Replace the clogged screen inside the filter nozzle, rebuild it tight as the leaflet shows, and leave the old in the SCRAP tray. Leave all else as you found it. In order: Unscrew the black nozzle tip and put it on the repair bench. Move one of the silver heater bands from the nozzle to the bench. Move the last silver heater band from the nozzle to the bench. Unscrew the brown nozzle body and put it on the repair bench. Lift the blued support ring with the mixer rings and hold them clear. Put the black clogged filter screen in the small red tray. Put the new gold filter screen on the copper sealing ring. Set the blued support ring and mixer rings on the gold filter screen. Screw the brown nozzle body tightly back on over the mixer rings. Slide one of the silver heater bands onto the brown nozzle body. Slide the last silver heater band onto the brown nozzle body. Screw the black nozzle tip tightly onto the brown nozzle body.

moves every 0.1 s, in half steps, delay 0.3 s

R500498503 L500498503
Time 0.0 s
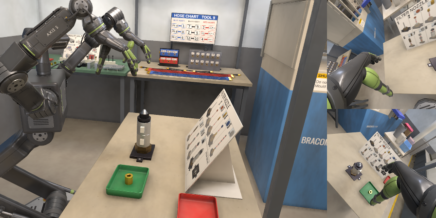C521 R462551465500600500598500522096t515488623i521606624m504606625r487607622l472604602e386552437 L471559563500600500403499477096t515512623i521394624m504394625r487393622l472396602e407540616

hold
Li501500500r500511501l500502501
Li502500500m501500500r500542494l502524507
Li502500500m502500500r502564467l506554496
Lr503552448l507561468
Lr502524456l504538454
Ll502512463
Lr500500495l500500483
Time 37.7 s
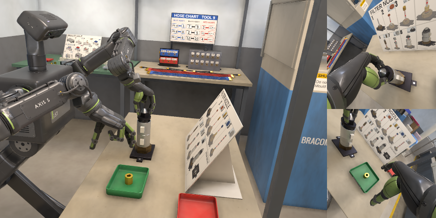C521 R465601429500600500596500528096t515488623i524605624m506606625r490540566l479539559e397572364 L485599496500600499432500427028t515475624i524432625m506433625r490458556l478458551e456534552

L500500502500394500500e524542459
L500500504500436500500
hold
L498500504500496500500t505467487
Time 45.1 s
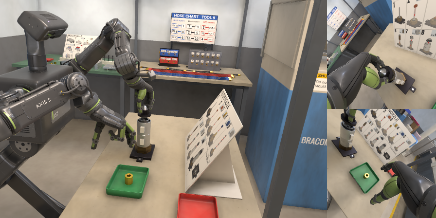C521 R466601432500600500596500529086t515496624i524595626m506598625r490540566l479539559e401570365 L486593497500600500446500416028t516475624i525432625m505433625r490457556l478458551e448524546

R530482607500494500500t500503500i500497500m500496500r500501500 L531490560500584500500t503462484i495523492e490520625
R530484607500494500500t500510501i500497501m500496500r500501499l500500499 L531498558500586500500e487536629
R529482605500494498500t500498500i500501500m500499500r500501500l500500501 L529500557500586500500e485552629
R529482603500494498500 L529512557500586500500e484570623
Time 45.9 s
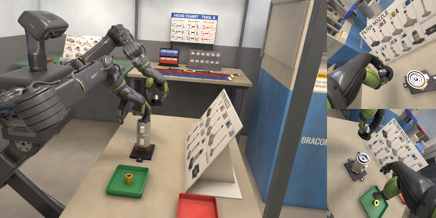C521 R479595473500600499593501537074t515503625i524592626m506591625r490541566l479539560e439554393 L498591519500600500401500510028t516475624i523432625m504433625r490457556l478458551e443539595

R517536561500496498500 L511604519500534500500e507560526
R508560532 L504604508500518500500e513548511
R500570508 L500598500500508498500e514540503
R498560498 L498584498t501462485e514534499
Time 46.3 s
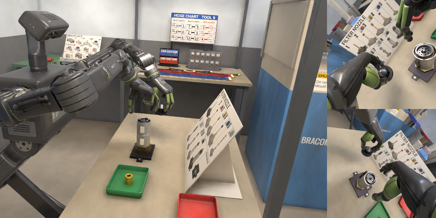C521 R485596493500600499591501541075t515502624i524592626m506592625r490540566l478539560e449553409 L504610528500600500415500553028t516475624i523432625m504433625r490457556l478458551e443555606

R498542498 L496568498e514528495
R496522500 L496550498
L496534500
L498514498500500500500
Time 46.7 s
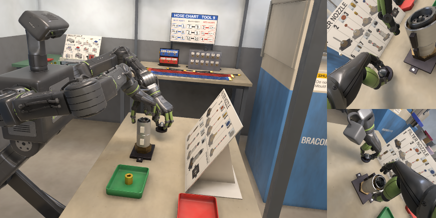C521 R487609496500600499591500541075t515502624i524592626m506592625r490540566l478539560e451559410 L504631529500600500419500558028t515475624i523432625m504433625r490457556l478458551e446563606

hold
hold
hold
hold
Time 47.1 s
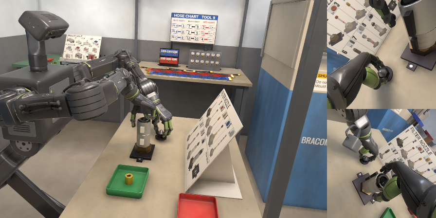C521 R486611496500600499591500541075t515502624i524592626m506592625r490540566l478539560e452559410 L504637529500600500419500558028t513476624i523433625m504433625r490457556l478458551e447565606

hold
R498498496 Lt505461484i498522492
R498498494
R498498494
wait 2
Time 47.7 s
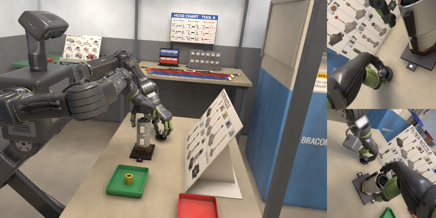C521 R486611496500600499591500541075t515502624i524592626m506592625r490540566l478539560e451560409 L504637529500600500419500558028t512476624i523433625m504433625r490457556l478458551e447565606

Rt500505500i500498500m500496500 Lt505467488i497519494m501516493
R498498498502502500500t500513500i500489500m500488500 L498498498t502485497i499508498m501507498
R496500496t500513500m500488500 Lt500501500i500499500m500499500
R496500496500500500500t500512500i500489500m500488500 L498496498t500503500i500497500m499497500
Rt500510500i500489500m500488500 L498494498500498500500t500504500i500495500m499495500
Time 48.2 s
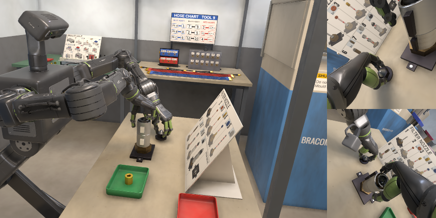C521 R486611496500600500591500541071t515504624i524591626m506590625r490540566l478539560e451560409 L504637529500600500419500558028t513476624i524433625m505433625r490457556l478458551e447565606

Rt500505500i500497500m500497500l500500499 L498492498t501510500i500489500m500489500r500502504l501502502
R498498498500498500500t501521496i499491498m500491497r500501498l501501498 L498478498t502508500i500491500m502491500r500501503l500501503
R498496498t503537490i498485497m500485494r500500497l501500497 L498458500t502504500i500495500m502495500r500502507l501502506
R498480498t503541487i498481496m500482493r500500497l501501497 L494432502t502499500r500500504
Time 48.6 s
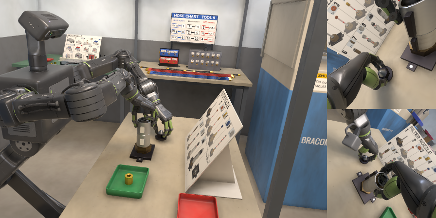C521 R486611495500600500591500541051t515513625i524580626m506578626r490540566l478539560e451560409 L504637529500600500418500558036t512480624i524429626m504429625r490457556l478458551e447565606

R498458498t504541486i498477495m500478493r500500497 L491416511500498500500t501498500r500500504l500500503e477470511
R496438498r500500497l501500498 L475414529500496500500r500500502l500500502e457474528
R496426498r500500497l500500498 L461426552500496500500r500500502l500500502e440490543
R496420498r500500497l500500498 L450442571500494500500
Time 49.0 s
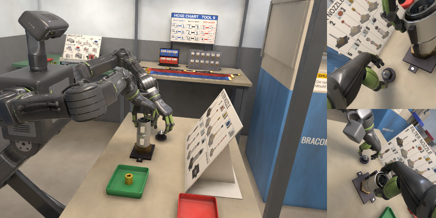C521 R486609495500600500591500541049t515516624i524580625m506579625r490540563l479540557e451558409 L504626530500600500418500557049t515485624i524422626m506422625r490459562l479461557e443560608

R498422492 L444454579502492500500r500500501
R499440474r500501497l500501498 L442460583502492502500r500501501
R501462452e476488465 L444462581500492502500
R502494426e469508442 L444462577500492502500r500501501
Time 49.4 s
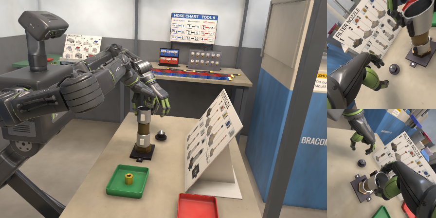C521 R486594495500600500591500541048t515516624i524580625m507578625r490540560l479540554e448551409 L496612542501600499416501554048t515485624i524422626m506422625r490459565l478461559e428562619

R501522408r500501499l500501498e464528426 L448464573502492502500
R501536400 L459472558502494502500
R501538400 L472480540502496500500
R501540402r499501499 L485490521
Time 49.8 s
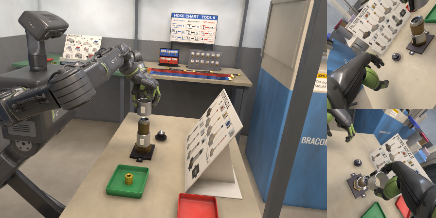C521 R486589483500600500591500541048t515516624i524580625m507578625r490541557l478541552e442553397 L484604559501600499413501548048t515485624i524422626m506422625r490460566l478460559e411573627

R501540402
R501538402e437536437 L498498500
R501538400
R501538400
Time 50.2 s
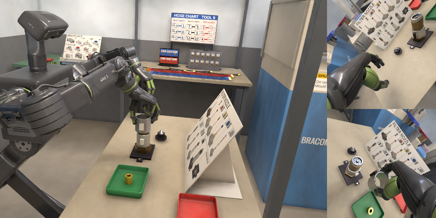C521 R487598462500600500591500541048t515516624i524580625m507578625r490542556l478542551e431563381 L479601567501600499411501546048t515485624i524422626m506422625r490460566l478460559e406577628

R501538402
R501538402
R501538402 L498498500
R501538402
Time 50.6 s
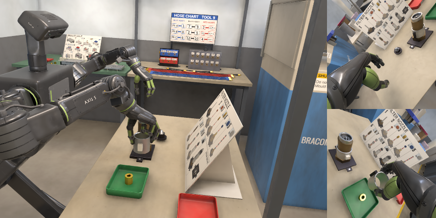C521 R487607441500600500591500541048t515516624i524580625m507578625r490542556l478542551e417571370 L479601567500600500411500546048t515485624i524422626m506422625r490460566l478460559e406577628

R503540404
R502550414
R502562428
R500564454502500500500e478512497
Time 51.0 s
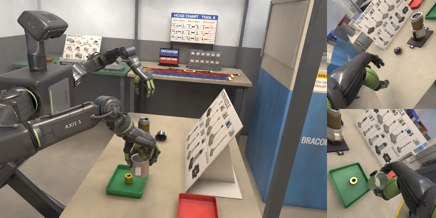C521 R488616419500600499591500541048t515516624i524580625m507578625r490542556l478542551e404577365 L479601567500600500411500546048t515485624i524422626m506422625r490460566l478460559e406577628

R499558478e488508497
R500544494e498506500
R500530500
R498512502
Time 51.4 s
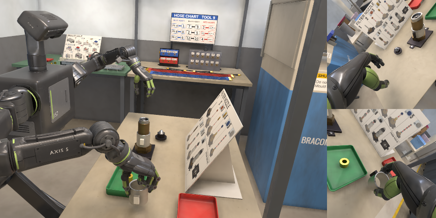C521 R488629406500600500591500541048t515516624i524580625m507578625r490542556l478542551e398580363 L479601567500600500411500546048t515485624i524422626m506422625r490460566l478460559e406577628

R498502502
hold
hold
hold
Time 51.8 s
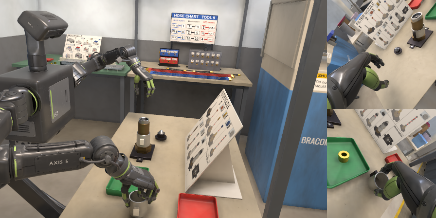C521 R488635406500600500591500541048t515516624i524580625m507578625r490542556l478542551e398581363 L479601567500600500411500546048t515485624i524422626m506422625r490460566l478460559e406577628

hold
R500498502
R500498504 L500498498
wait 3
R498500500
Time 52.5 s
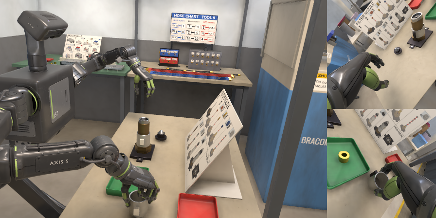C521 R488635406500600500591500541048t515516624i524580625m507578625r490542556l478542551e399581363 L479601566500600500411500546048t515485624i524422626m506422625r490460566l478460559e406577628

R498502500
hold
R498502500
L498498500
hold
Rt504532492i498483498m499484496r500501500
R500502500t501511499i499494500m500494499r500501500
Rt500499500i500501500m500501500r500499500
R502500500t500497500i500503500m500503500r500499500
R502498500500498500500t500496500i500505500m500505500
Rt500484499i500516500m500516500r500499504l500499504
R500496500i500511500m500511500l500499503
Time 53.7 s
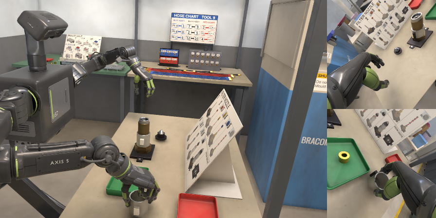C521 R489635406500600500591500541052t515513624i524581626m506580625r490542556l478542551e399581364 L479601566500600500411500546048t515485624i524422626m506422625r490460566l478460559e406577628

R498480500t500491500i500505500r500499507l501498506
R498460500t500500501l500499503
R498434504t500503501m500499500r500500504l500500503
R499416514502502500500r500500502l500500502
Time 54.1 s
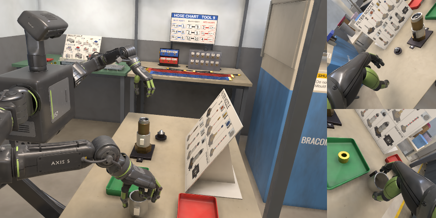C521 R489635406500600500591500542079t515499624i524594626m506593625r490541560l478541554e399581364 L479601566500600500411500546048t515485624i524422626m506422625r490460566l478460559e406577628

R496420540506506504500r500500502
R495434566512512505500
R496450584516516507500l501500501e537476512
R497462594518516507500
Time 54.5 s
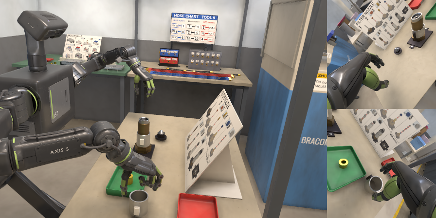C521 R489621409500600501591500541076t515501625i524592626m506592625r490540565l478540558e401578364 L479601566500600500411500546048t515485624i524422626m506422625r490460566l478460559e406577628

R495470598518516507500
R495472600520518507500
R495470600520518505500
R495470598520518505500
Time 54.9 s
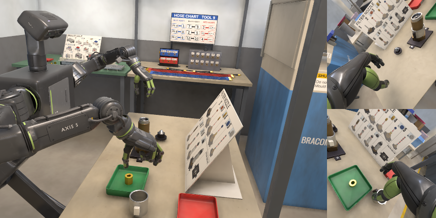C521 R488611428496599514595500531076t515501625i524592626m506592625r490540566l479539559e409574367 L479601566500600500411500546048t515485624i524422626m506422625r490460566l478460559e406577628

R495470598520518503500e552476531
R493470598520518503500
R493470598520518503500
R493470598522518501500
